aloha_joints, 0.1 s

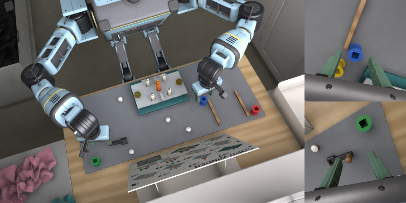R joints 130 42 -83 76 91 -100 50, 622 -303 90, 0 1 -100, -26 -96 -1, 56. L joints 133 34 -91 94 -84 92 -112, 562 165 67, 0 0 -100, 15 -99 0, 56. Torso joints 251. Base. Camera 1017 -133 1062, -45 7 -89, 30 95 -8
[2.325, 0.598, -1.596, 1.639, -1.473, 1.605, -1.949, 0.51, 2.265, 0.731, -1.447, 1.334, 1.584, -1.739, 0.875, 0.51, 0.251, 0.000, 0.000, 0.000]

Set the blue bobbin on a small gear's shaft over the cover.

[2.326, 0.598, -1.596, 1.640, -1.473, 1.605, -1.949, 0.51, 2.252, 0.688, -1.450, 1.127, 1.537, -1.714, 0.548, 0.51, 0.251, 0.000, 0.000, 0.000]
